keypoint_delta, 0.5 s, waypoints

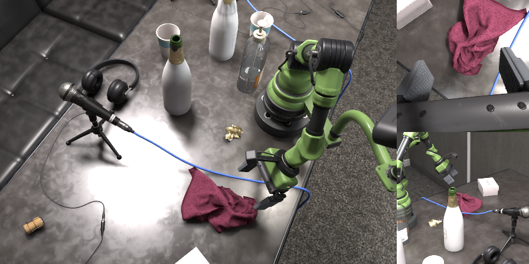R 167 870 369, -58 79 -19, -31 1 95, 94. Camera 1766, 3 86 51, 100 -4 0

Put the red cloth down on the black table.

done
